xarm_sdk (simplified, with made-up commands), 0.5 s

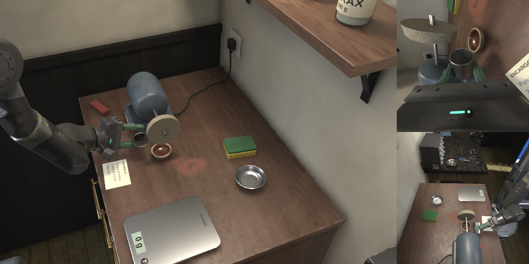R 393 -503 934, 22 -88 -42, -26 36 -90, 44. Camera -421 -386 1698, 68 -26 -68, -37 -93 0
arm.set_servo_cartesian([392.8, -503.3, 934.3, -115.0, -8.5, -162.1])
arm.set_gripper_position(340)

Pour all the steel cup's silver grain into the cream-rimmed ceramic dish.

arm.set_servo_cartesian([394.7, -510.3, 936.0, -114.2, -7.0, -162.2])
arm.set_gripper_position(264)
